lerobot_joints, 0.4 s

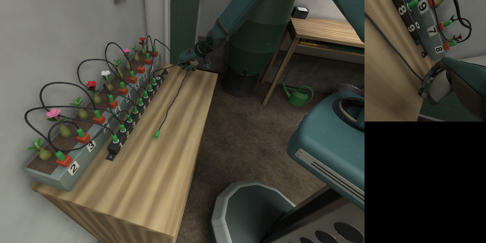R joints -4 47 102 -11 -36, 684 34 868, 21 -34 -92, 85 53 0, 0, tips 18 38 106, 19 51 107, 7 44 63. Torso joints 657. Base. Camera 112 580 1335, 50 -47 -72, -64 -77 6
{"j1.pos": -3.8, "j2.pos": 46.6, "j3.pos": 101.7, "j4.pos": -11.5, "j5.pos": -36.0, "grip.pos": 0, "thumb_x.pos": 18.0, "thumb_y.pos": 38.3, "thumb_z.pos": 106.5, "index_x.pos": 19.3, "index_y.pos": 50.7, "index_z.pos": 107.3, "middle_x.pos": 6.7, "middle_y.pos": 44.2, "middle_z.pos": 63.3, "t1.pos": 657.1, "forward.pos": 0.0, "left.pos": 0.0, "turn_left.pos": 0.0}

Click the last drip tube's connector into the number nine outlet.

{"j1.pos": -5.0, "j2.pos": 40.0, "j3.pos": 109.5, "j4.pos": -19.5, "j5.pos": -12.7, "grip.pos": 0, "thumb_x.pos": 18.1, "thumb_y.pos": 45.5, "thumb_z.pos": 103.1, "index_x.pos": 20.3, "index_y.pos": 44.6, "index_z.pos": 104.2, "middle_x.pos": 6.7, "middle_y.pos": 45.0, "middle_z.pos": 62.5, "t1.pos": 657.1, "forward.pos": 0.0, "left.pos": 0.0, "turn_left.pos": 0.0}
